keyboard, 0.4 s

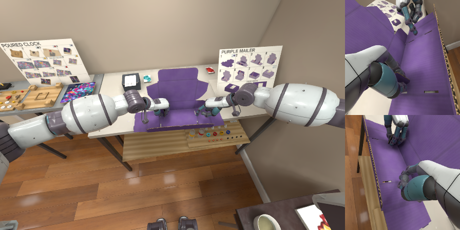R 220 624 463, 0 100 -2, -82 2 58, 0, tips 44 96 117, 45 125 153, 7 50 80. L -57 636 493, 5 98 20, -84 15 -52, 0, tips 19 -49 152, 29 -66 155, 6 -67 155. Base. Head -4 53. Camera 1511, 0 80 61, 100 0 0

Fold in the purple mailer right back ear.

R> d70 f6 w23 i5 q7 j9 index -5 11 -3
